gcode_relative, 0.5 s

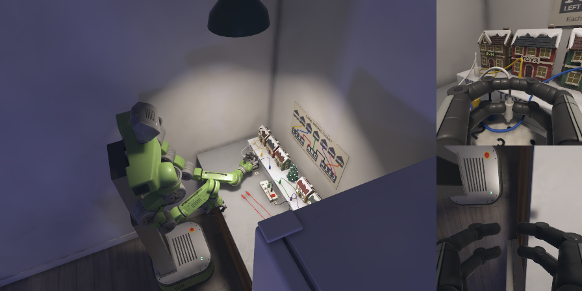R 292 -158 48, 0 0 -100, 100 0 0, 20, tips 19 -18 131, 18 18 131, -18 19 131, -18 -19 131. L 695 122 82, 87 50 -3, 50 -87 0, 0, tips 19 5 129, 18 -4 129, -18 -11 128, -18 11 129. Base. Camera 77 -1041 1532, 21 67 -71, 93 -36 -7

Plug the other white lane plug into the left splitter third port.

T2 G91 G1 X-0.8 Y-0.4 Z-3.3 A-0.3 B0.4 C0.0 S0.4
